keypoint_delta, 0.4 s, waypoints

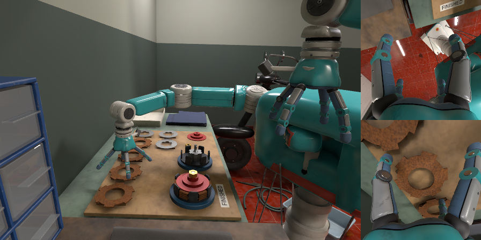R -198 416 710, -1 100 0, 37 0 -93, 126, tips 0 -73 123, 94 0 110, 0 73 123, -95 0 110. L 251 131 400, 0 100 0, -49 0 87, 126, tips 0 73 123, 73 0 123, 0 -73 123, -73 0 123. Base. Camera 1223, 1 31 95, 100 -2 0

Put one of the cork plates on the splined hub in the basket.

R501508499i501500499m500500500r499500499 L500500500500500500500500500 B500500500
